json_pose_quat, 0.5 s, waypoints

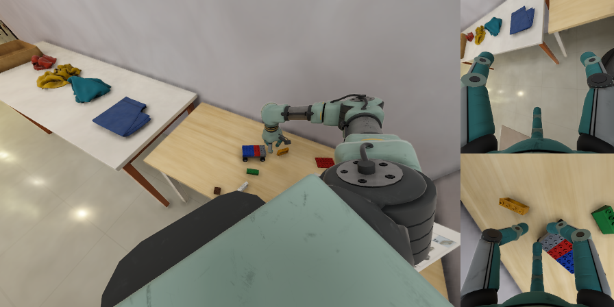R 394 -498 97, -8 -22 -97, 35 91 -24, 36, tips 0 -25 147, 23 13 147, -23 13 147. L 345 462 497, 66 -35 -66, -56 -82 -12, 142, tips 0 82 147, 71 -41 147, -71 -41 147. Base. Head -32 55. Camera 79 -44 757, 49 -30 -82, -53 -85 0
{"right": {"position": [0.394, -0.498, 0.097], "rotation": [0.021, -0.183, -0.976, 0.118], "gripper": 0.036, "thumb": [0.000, -0.025, 0.147], "index": [0.023, 0.013, 0.147], "middle": [-0.023, 0.013, 0.147]}, "left": {"position": [0.345, 0.462, 0.497], "rotation": [0.066, 0.864, -0.291, 0.406], "gripper": 0.142, "thumb": [0.000, 0.082, 0.147], "index": [0.071, -0.041, 0.147], "middle": [-0.071, -0.041, 0.147]}, "base": [0.000, 0.000, 0.000], "head": [-0.558, 0.958]}

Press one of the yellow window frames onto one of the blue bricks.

{"right": {"position": [0.395, -0.497, 0.098], "rotation": [0.021, -0.179, -0.976, 0.119], "thumb": [0.000, -0.026, 0.147], "middle": [-0.022, 0.013, 0.147]}, "left": {"position": [0.345, 0.463, 0.496], "rotation": [0.067, 0.864, -0.291, 0.406]}, "base": [0.001, 0.001, -0.001]}
